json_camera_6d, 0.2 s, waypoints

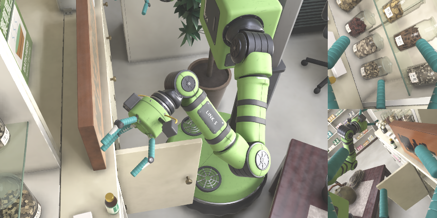R -96 -339 1050, -15 82 -55, -99 -11 11, 102. L -110 101 712, -66 69 -30, -21 -55 -81, 102. Camera 1763, 0 -61 -79
{"right": {"position": [-0.096, -0.339, 1.050], "rotation": [-0.035, -0.561, -0.827, -0.988, -0.106, 0.114], "gripper": 0.102}, "left": {"position": [-0.110, 0.101, 0.712], "rotation": [0.725, 0.469, -0.504, -0.208, -0.548, -0.810], "gripper": 0.102}}

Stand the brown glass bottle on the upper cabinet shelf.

{"right": {"position": [-0.096, -0.340, 1.050], "rotation": [-0.035, -0.561, -0.827, -0.988, -0.106, 0.114], "gripper": 0.102}, "left": {"position": [-0.115, 0.133, 0.793], "rotation": [0.423, 0.282, -0.861, -0.634, -0.587, -0.504], "gripper": 0.102}}
